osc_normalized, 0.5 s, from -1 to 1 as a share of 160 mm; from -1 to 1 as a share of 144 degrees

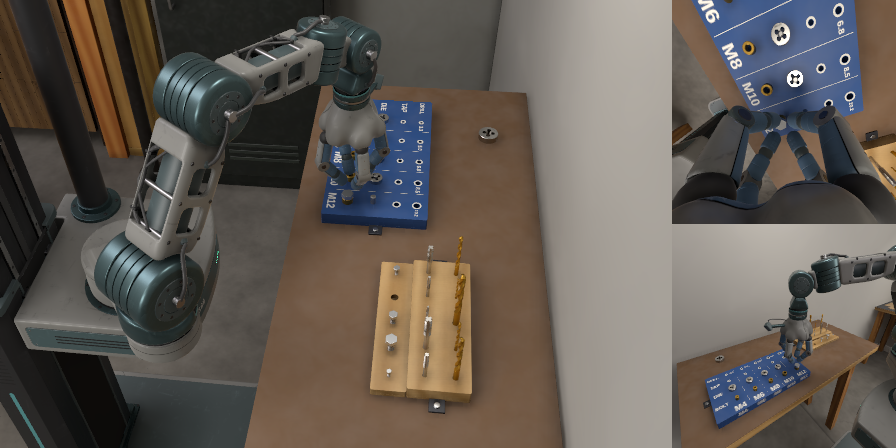R 406 215 83, 1 1 -100, 42 -91 0, 19, tips 0 -20 157, 20 0 157, 0 19 158, -20 0 157. Base. Camera 510 -789 980, -9 70 -71, 99 12 -2

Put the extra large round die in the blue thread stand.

[0.319, 0.296, 0.088, 0.008, -0.021, 0.131, 1.00, 0.000, 0.073, -0.034, -0.110, 0.000, -0.052, 0.000, -0.111, -0.056, 0.102, 0.000, -0.052, 0.000, 0.000, 0.000]
